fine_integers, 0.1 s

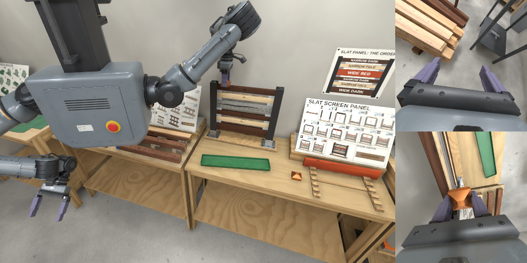R 376 -512 412, 0 0 -100, -92 38 0, 46. L -191 273 132, -78 22 -59, 11 97 22, 94. Base. Camera -662 -333 840, 81 -1 -58, -4 -100 -4
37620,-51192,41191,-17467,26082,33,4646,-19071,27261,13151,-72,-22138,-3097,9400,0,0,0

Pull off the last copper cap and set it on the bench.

34077,-54275,39391,-17486,26117,8,3748,-19045,27299,13142,-69,-22142,-3104,9400,24,13,-3
